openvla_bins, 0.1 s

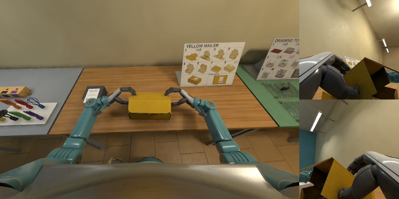R 107 -4 580, -94 25 25, -28 -96 -9, 42, tips 14 18 124, 21 74 125, 4 76 125. L -99 -8 582, 93 27 23, -30 95 10, 37, tips 14 -22 124, 21 -74 126, 4 -75 125. Base. Head 0 55. Camera 593, 0 -58 -82

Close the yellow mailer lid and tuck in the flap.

128 128 128 128 128 128 103 128 128 128 128 128 128 128 128 128 128 128 128 128 128 127 97 128 128 128 128 128 128 128 128 128 128 128 128 128 128
